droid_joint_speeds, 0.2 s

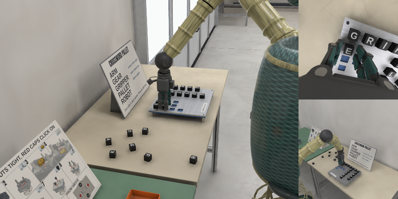R joints 133 24 24 112 -56 -41 34, 688 -185 68, 0 1 -100, 25 -97 -1, 42. Torso joints 633. Base. Camera -72 1139 833, 49 -76 -43, -85 -52 -4

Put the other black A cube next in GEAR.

[0.12, 0.04, 0.07, 0.01, 0.08, -0.15, -0.04, 0.62, 0.002, 0.000, 0.000, 0.00]
